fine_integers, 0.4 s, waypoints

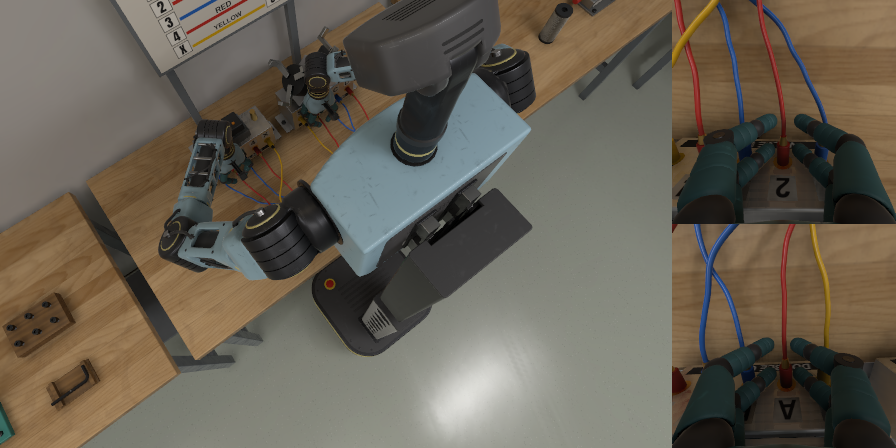R 469 -102 61, 3 0 -100, 4 100 0, 16, tips 19 -18 130, 19 14 130, -19 18 131, -19 -16 131. L 468 200 60, 1 0 -100, -1 100 0, 17, tips 18 18 130, 19 -15 130, -19 -18 130, -19 17 130. Base. Camera -114 265 1147, 25 -18 -95, -60 -80 -1
46878,-10241,6058,579,31081,9,1558,1881,-1753,13032,1857,1425,12977,-1857,1785,13054,-1857,-1640,13053,46768,19956,5962,-194,31311,7,1657,1829,1804,13038,1857,-1474,12975,-1857,-1763,13018,-1857,1721,13011,0,0,0

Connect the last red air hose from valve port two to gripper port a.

45933,-10644,8135,578,31221,49,4984,1882,-3815,13111,1857,3835,13152,-1857,3817,13105,-1857,-3812,13107,45807,19976,8047,-190,31319,5,5080,1840,3823,13089,1857,-3856,13061,-1857,-3878,13110,-1857,3890,13101,10,0,-1
